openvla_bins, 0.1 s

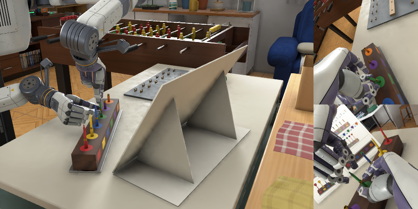R -184 16 905, 95 18 27, 18 39 -90, 8, tips 15 30 125, 16 63 125, 6 43 74, -10 40 66, -22 39 59. L -170 -24 889, 1 92 40, 2 40 -92, 11, tips 15 -29 124, 15 -65 125, 6 -43 74, -10 -40 66, -21 -39 59. Base. Camera 448, 0 -92 -40

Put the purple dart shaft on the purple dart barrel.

124 127 127 128 128 128 21 128 128 128 128 128 128 128 128 128 128 128 128 128 128 128 128 124 126 128 128 128 27 128 128 128 128 128 128 128 128 128 128 128 128 128 128 128 128 128 128
